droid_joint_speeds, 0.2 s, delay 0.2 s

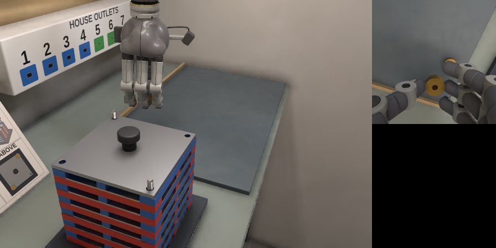R joints 26 52 50 75 -64 83 -119, 718 21 136, 1 0 -100, -51 86 -1, 25, tips 0 -24 175, 30 20 177, 0 24 178, -30 20 177. Torso joints 764. Base. Camera 270 530 462, 47 -72 -51, -82 -57 4

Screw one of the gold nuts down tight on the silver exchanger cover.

[-0.09, -0.25, 0.17, -0.02, -0.01, 0.29, -0.56, 0.94, 0.000, 0.000, 0.000, 0.000, 0.000, 0.000, 0.000, -0.006, -0.003, 0.000, 0.000, 0.000, -0.001, 0.000, 0.000, 0.00]
